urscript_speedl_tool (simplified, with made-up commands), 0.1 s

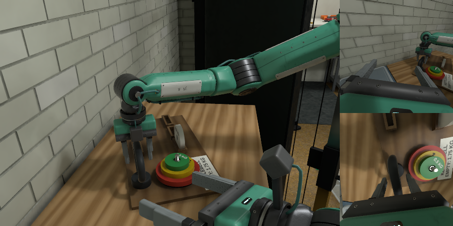R -112 453 683, 1 100 0, 98 -1 22, 55. L -3 278 321, -78 11 62, 62 22 75, 110. Base. Camera 558, -2 42 91, 100 5 0

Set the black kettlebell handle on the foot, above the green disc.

right: speedl(in_tool([0.010, -0.003, 0.003, 0.03, -0.07, 0.00]), a=5)
right: rq_move(220)
left: speedl(in_tool([0.000, 0.000, 0.000, 0.00, 0.00, 0.00]), a=5)
left: rq_move(0)
set_base([0.000, 0.000, 0.00])
